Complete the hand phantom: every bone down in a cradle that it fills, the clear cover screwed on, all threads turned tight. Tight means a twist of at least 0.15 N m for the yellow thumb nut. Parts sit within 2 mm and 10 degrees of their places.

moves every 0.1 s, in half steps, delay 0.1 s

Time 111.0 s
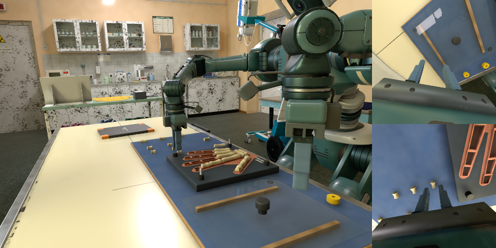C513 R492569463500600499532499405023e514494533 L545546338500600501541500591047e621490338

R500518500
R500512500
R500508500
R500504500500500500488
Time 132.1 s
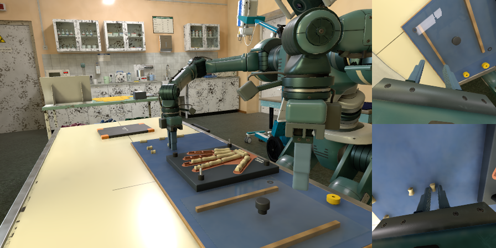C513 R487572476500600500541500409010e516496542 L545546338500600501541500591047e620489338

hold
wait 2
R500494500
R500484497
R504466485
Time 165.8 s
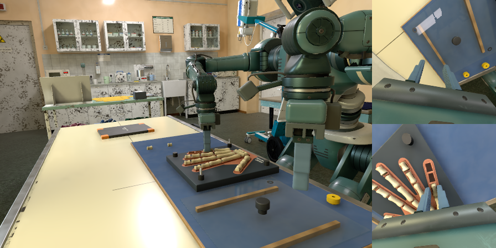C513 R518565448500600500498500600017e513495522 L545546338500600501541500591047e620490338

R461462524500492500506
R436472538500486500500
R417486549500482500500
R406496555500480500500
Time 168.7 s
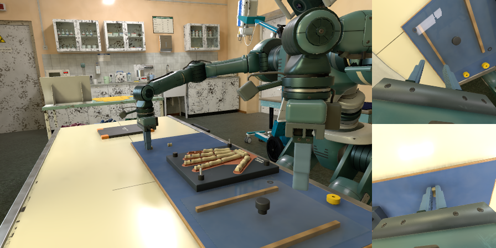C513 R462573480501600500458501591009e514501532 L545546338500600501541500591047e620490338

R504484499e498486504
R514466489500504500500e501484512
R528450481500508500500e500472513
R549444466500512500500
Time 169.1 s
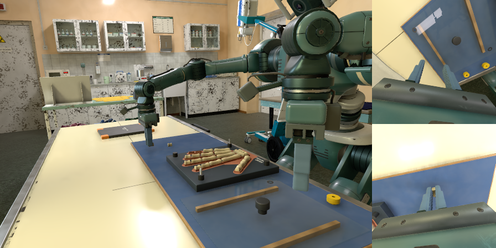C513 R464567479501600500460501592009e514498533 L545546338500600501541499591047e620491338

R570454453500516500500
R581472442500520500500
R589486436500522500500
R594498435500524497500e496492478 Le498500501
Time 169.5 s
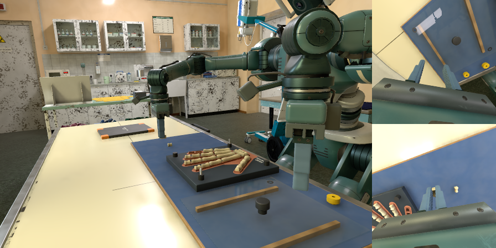C513 R480559468500600500472500596009e514492535 L545546338500600501541499591047e620490338

R592500436500524497500e496494471
R591500438500522500500e495498464
R583502441500522500500e496498458
R567508453499518498500e497504462
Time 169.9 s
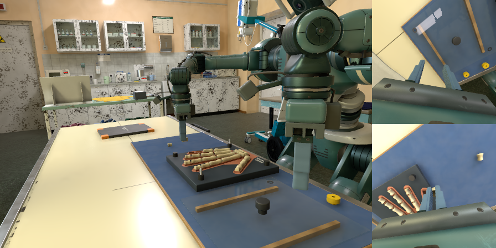C513 R500558454500600500489500599009e513491529 L545545338500600501541500591047e620489338

R549514466499512498500e499508471
R530518480500508500500e498506481
R513520490
R502516496
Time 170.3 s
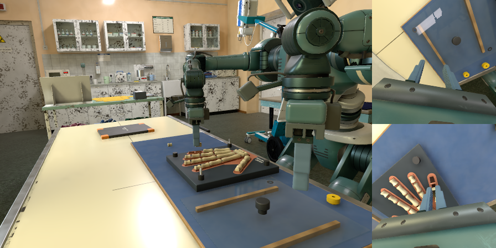C513 R509562448500600500498500600009e513492522 L545546338500600501541500591047e620489338

R500510500
hold
hold
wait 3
R498500501
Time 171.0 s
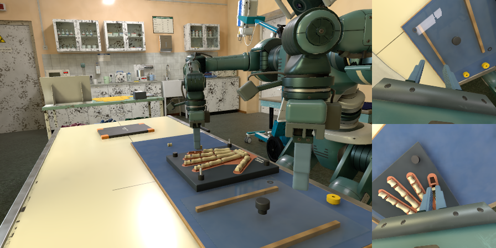C513 R510563448500600500498500600009e513493522 L545546338500600501541500591047e620489338

hold
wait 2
R500506500
R500514500
R500516500
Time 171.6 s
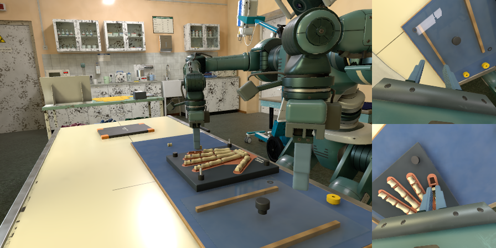C513 R509564448500600500498500600009e513494522 L545546338500600501541500591047e621489338

R500512500
R500508500
hold
R500502500
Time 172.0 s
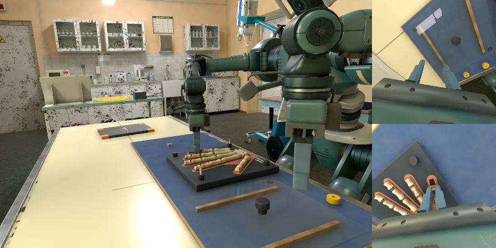C513 R509567448500600500498500600009e513495522 L545546338500600501541500591047e620489338

hold
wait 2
R500500500500500500506
hold
hold
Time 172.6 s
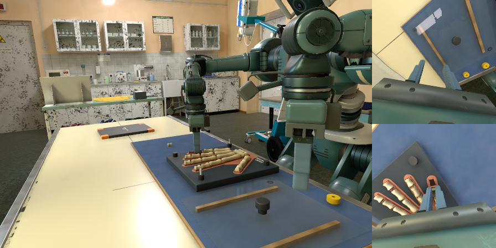C513 R509567448500600500498500600009e513495522 L545546338500600501541500591047e620489338

hold
R500496500
R500490500
R494478509500498500500
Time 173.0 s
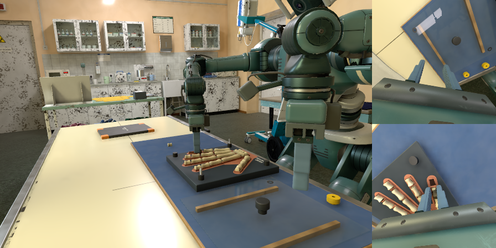C513 R509566448500600500498500600015e513495522 L545546338500600501541500591047e620489338

R487464522499496498500
R477462542499494498508
R463474565500490500500
R452488580500486500500e510490570
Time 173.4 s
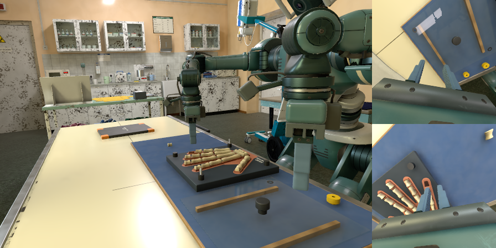C513 R505559455501600500494500600022e513492527 L545546338500600501541500591047e620489338

R445496591500484500500e513490575 Le503506500
R444504596500484500500
R444512596500484500500
R448520588501486502500
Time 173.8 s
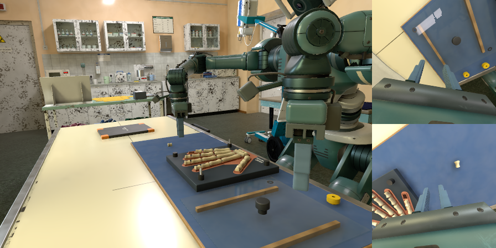C513 R493559475501600499482501598023e516491544 L545546338500600501541499591047e621490338

R458530574503488500500
R469534553502490499500
R481534532500494500500
R491526514
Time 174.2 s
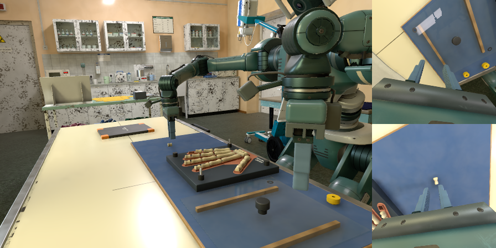C513 R485566489501600500474500596023e520494553 L545546338500600501541500591047e621490338

R498516504
hold
R499502498
hold
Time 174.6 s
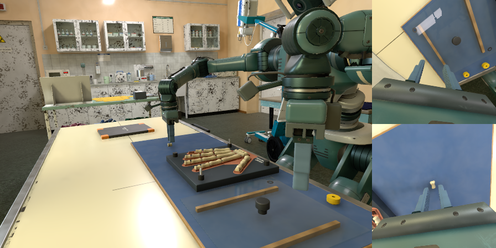C513 R484569490501600500473500596023e520495554 L545546338500600501541500591047e620490338

hold
hold
R500508500e499494498
R500516500500498500497
R500516500
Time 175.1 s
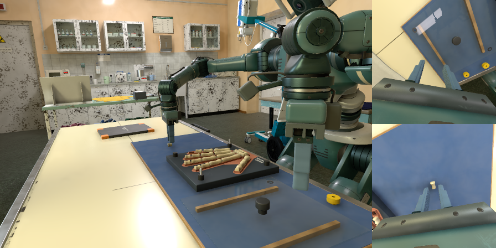C513 R484569490500600500473500596023e520495554 L545546338500600501541500591047e620490338

R500514500
R500510500
R500504500500502500488
hold
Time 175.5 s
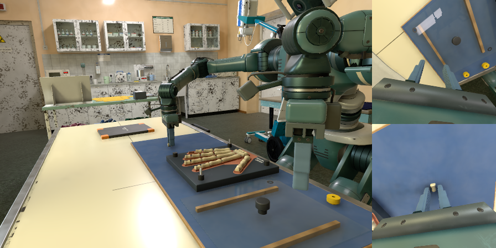C513 R484572490501600500473500596020e520496553 L545546338500600501541500591047e620490338

R500500500500500500500
hold
R500498500
R500492500
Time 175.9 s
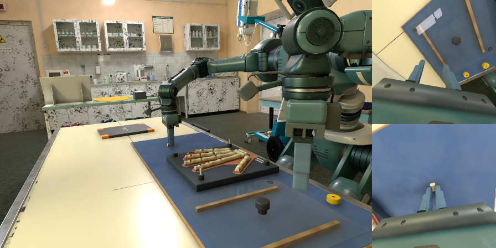C513 R484573490501600500473500596009e520496553 L545546338500600501541500591047e620490338

R502482499500504500500
R504462492500518500500
R506446485500534500500
R511444474500558500500
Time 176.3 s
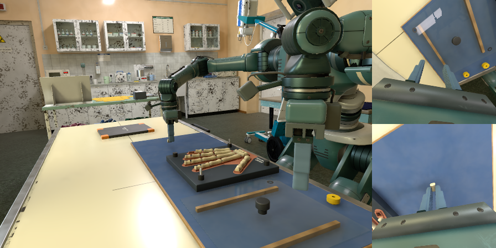C513 R485566489501600500482500598009e520495553 L545546338500600501541500591047e620490338

R515456466500578500500
R517476460500590500500e490488477
R518492457500598500500e489492471
R518500457502600499500e488496467
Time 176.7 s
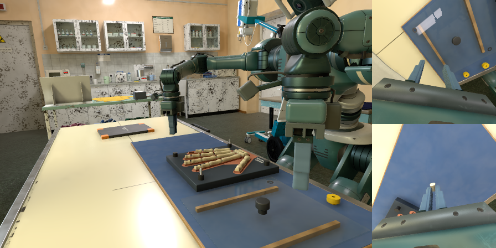C513 R488558481500600500541500591009e518491550 L545545338500600501541500591047e620490338

R519500456499600498500e489500468
R519500456500600500500e491498472
R519500456500602500500e491498467
R518500457500602500500e492498469
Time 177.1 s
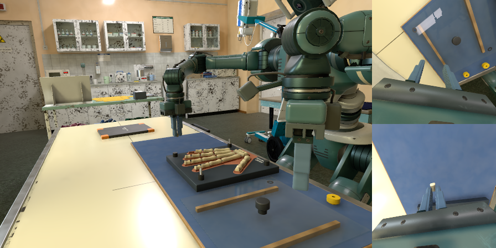C513 R492559472500600500593500538009e516491543 L545546338500600501541500591047e620490338

R518498457500600500500e492496466
R518500457499600498500e493498468
R518500457499602498500
R519500458500602500500
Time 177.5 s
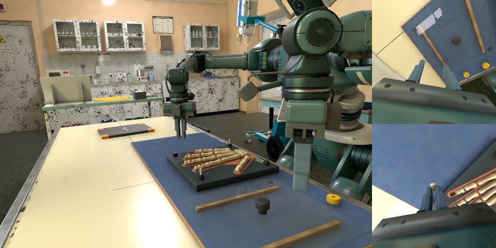C513 R496558462501600499593499463009e514490536 L545546338500600501541500591047e620490338

R521500457500600500500
R518500457500598500500e496496461
R517502460500594500500e497496462
R515506466500580500500e499500471
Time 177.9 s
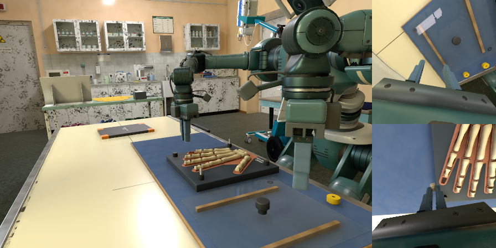C513 R501558453500600500543500410009e513490527 L545545338500600501541500591047e620490338

R511512474500562500500e499506476
R506518485500538500500
R504522492500520500500
R500516497
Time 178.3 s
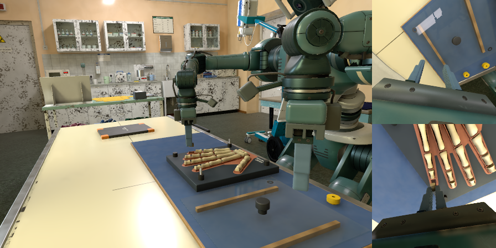C513 R503562448500600500504500400009e513491522 L545546338500600501541500591047e620490338

R500508500
R500504500
hold
R500500500
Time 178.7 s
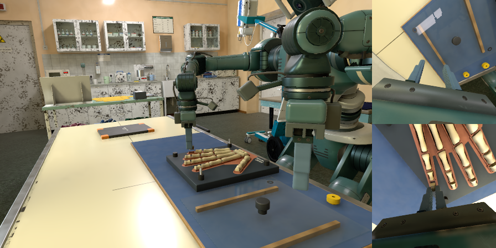C513 R503563448500600500502500400009e513493521 L545546338500600501541500591047e620490338

hold
R500500500
R500506500
R500514500
R500516500
R500512500
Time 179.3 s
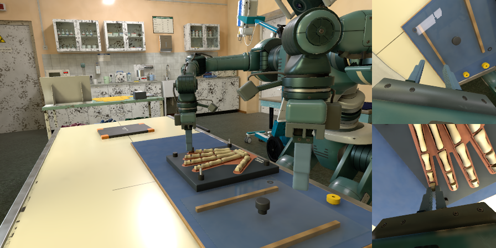C513 R503565448500600500502500400009e513493521 L545546338500600501541500591047e620490338

R500508500
R500506500
hold
hold
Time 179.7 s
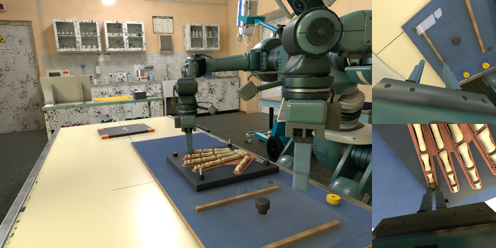C513 R503567448500600500502500400009e513495521 L545546338500600501541500591047e620490338

hold
R500500500500500500506 L499500506
R500498500 L498502514499500498500
R501492502 L491512529
R499482506 L483524545
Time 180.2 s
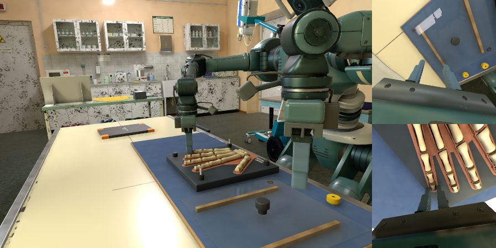C513 R503567448500600500502500400015e513494521 L545546341500600500541500591047e619490338

R497460522 L476536558500498500500
R492438543500500500525 L472546566
R488432571e508460574 L475550564
R484438596e516464595 L480548550
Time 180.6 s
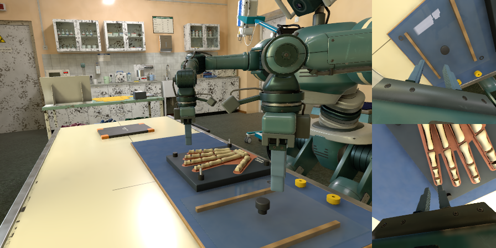C513 R502558453500600500502500400024e513491527 L540553352501600500540500591047e614493339

R483460615e526478608 L487540530
R481482622 L495530514
R479496623 L498516504
R480500620 L498508501
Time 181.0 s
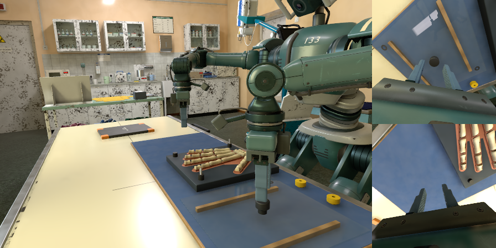C513 R498549477500600500503500400040e518485549 L538562359501600500540500591047e609496341

R483500608
R485500591
R491500562
R493502535
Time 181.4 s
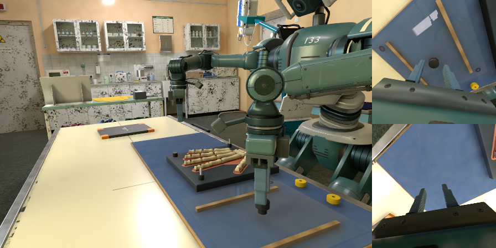C513 R494549500500600499503499400040e528488568 L537563359501600500540500591047e609496341

R496502515
Re502494503
hold
R500498497
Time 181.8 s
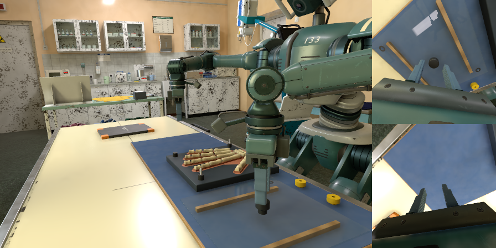C513 R493549505500600500503500400040e531488571 L537563359500600500540500591047e609496341

hold
hold
L501508502500500500497
L503516500500502500494
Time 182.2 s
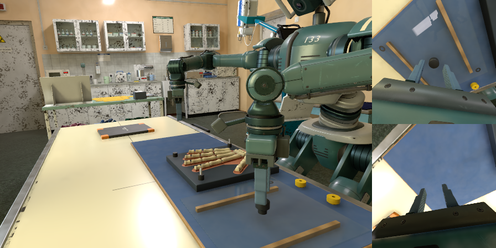C513 R493549505500600500503500400040e530487570 L537563359500600500540500591047e609496341

L502522499
L502524499500500500497
L500522500
L499516498
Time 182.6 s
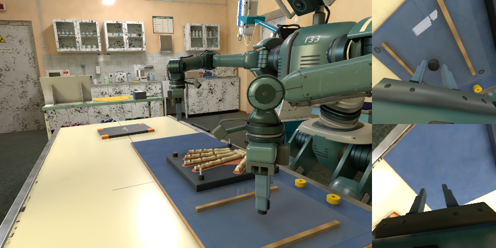C513 R493549505500600500503500400040e530487570 L538568359500600500541500591038e609498341

L500510500
hold
hold
L500500500500500500482
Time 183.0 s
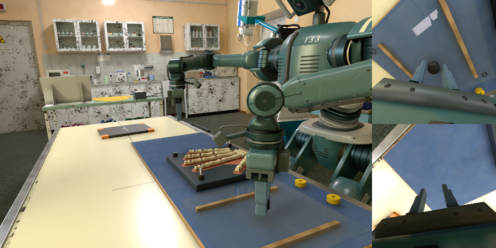C513 R493549505500600500503500400040e530487570 L538570359500600500541500591038e608499341

hold
hold
hold
L500498500
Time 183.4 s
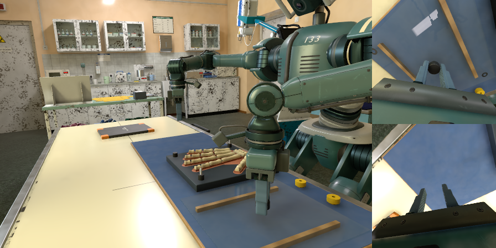C513 R493549505500600500503500400040e530487570 L538570359500600500541500591027e608499341

L500494500500500500491
L500482500
L498460501
L499444506
L496442518
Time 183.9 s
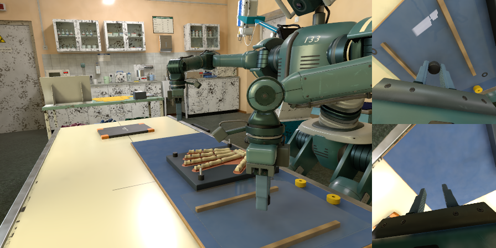C513 R493549505500600500503500400040e530487570 L538566359501600500541500591027e609497341

L492448533
L488468554
L485486571
L484496579e459492515
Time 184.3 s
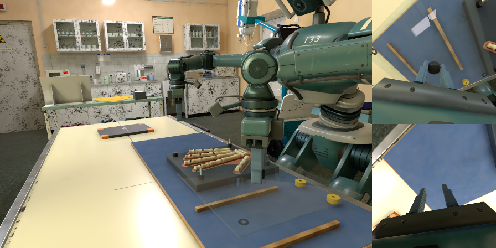C513 R493549505500600500502500400040e530487570 L536556367500600500541500591027e606494342

L485498584
L484498586
R500500500 L483498588
L482498586
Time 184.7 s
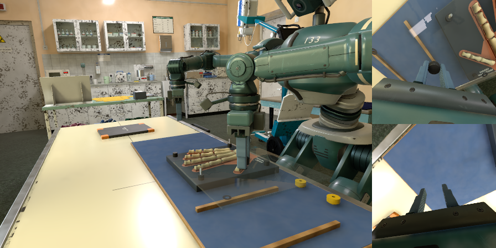C513 R493549505500600500503500400040e530488570 L533556385501600500541500591027e596493346

L483498585
L483498585
L484500586
L483500585
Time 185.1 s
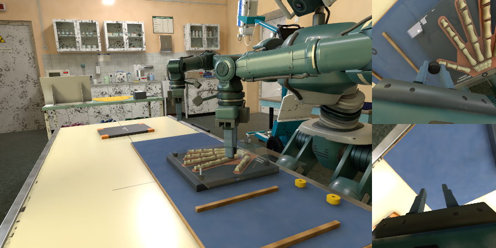C513 R493549505500600500503500400040e530488570 L529556404501600500541500591027e584494354

L484498582
L484496576
L487498567
L492500546
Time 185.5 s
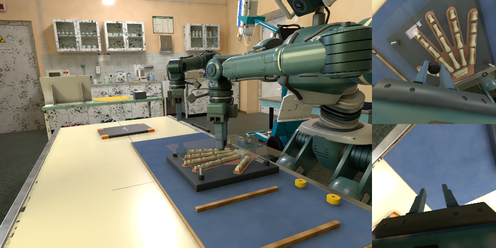C513 R493549505500600500503500400040e530488570 L525556422501600500541500591027e573495365

L496502528e486494518
Re501496502 L498504514
L498506504
L500506500
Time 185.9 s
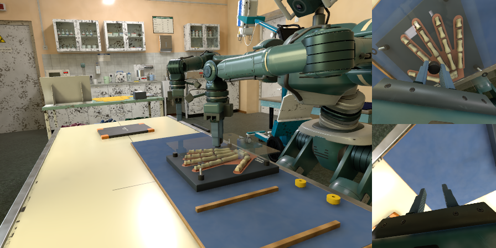C513 R493549505500600500502500400040e530487570 L524557429501600500541500591027e569494370

L500506500
hold
hold
hold
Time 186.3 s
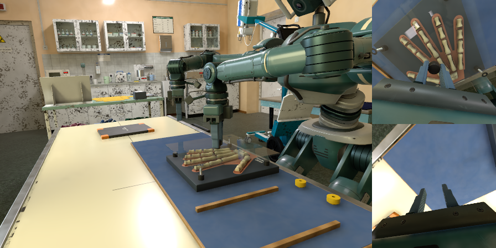C513 R493549505500600500503500400040e530487570 L524558429501600500541499591027e569495370

L500500500
L500502500
L500504500502500499500
L500506500
L499506498
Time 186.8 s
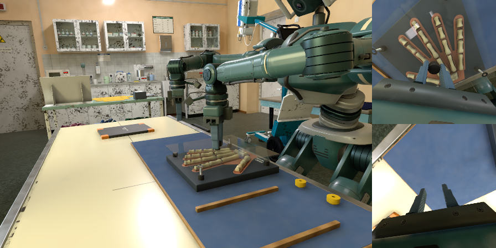C513 R493549505500600500503500400040e530487570 L524559429501600501541499591027e569495370

L500508500
L500510500
L500510500
L500508500
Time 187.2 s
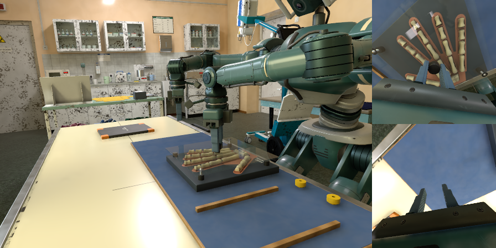C513 R493549505500600500503500400040e530487570 L524561429501600501541499591027e569497370

L501508502
L501506502
L500504500
L500502500
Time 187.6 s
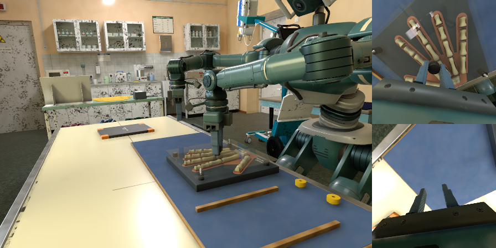C513 R493549505500600500503500400040e530487570 L524563429501600501541499591027e569498370

hold
hold
L500502500502500499515
hold
hold
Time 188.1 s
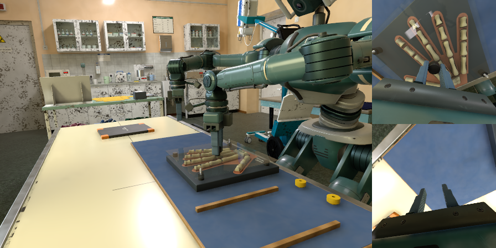C513 R493549505500600500503500400040e530487570 L524563429501600500541499591028e569498370

hold
hold
L502492499
L502484499
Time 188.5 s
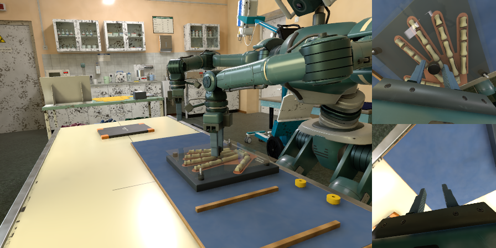C513 R493549505500600500503500400040e530487570 L524564429501600501541499591042e569498370

L506470495
L516464488
L534472472
L553484458
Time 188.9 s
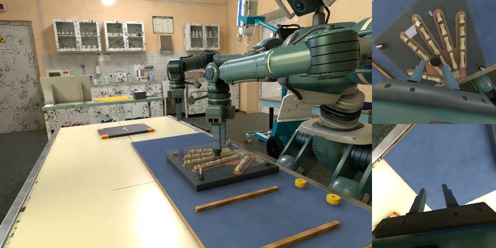C513 R493549505500600500503500400040e530487570 L526557427501600501541499591042e570495368

L573494443500498500500
L587500433
L592502426500498500500
L592506426
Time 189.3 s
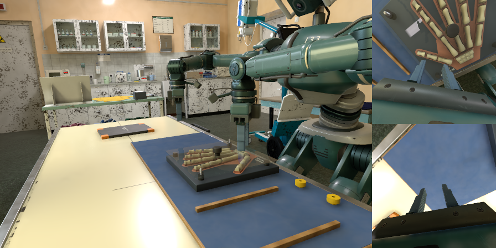C513 R493549505500600500503500400040e530487570 L543556414500600501540499592042e584494354

L593516428499498498500
L592528429
L581538438
L566544448
